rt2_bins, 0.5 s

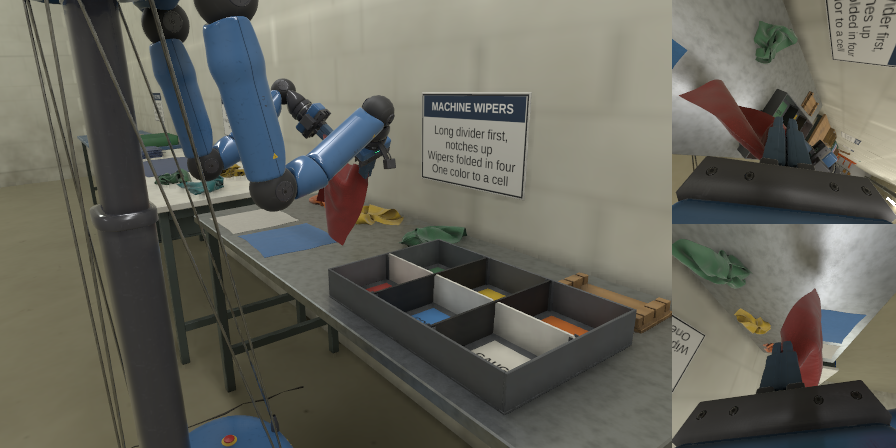R 489 -50 265, 25 62 -75, -95 1 -31, 2. L 494 99 328, 41 -61 -68, 38 -56 74, 6. Base. Camera -264 -1117 512, 50 82 -29, 85 -53 -5

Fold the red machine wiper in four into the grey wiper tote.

0 132 121 145 84 116 105 255 131 140 110 132 131 151 255 128 128 128
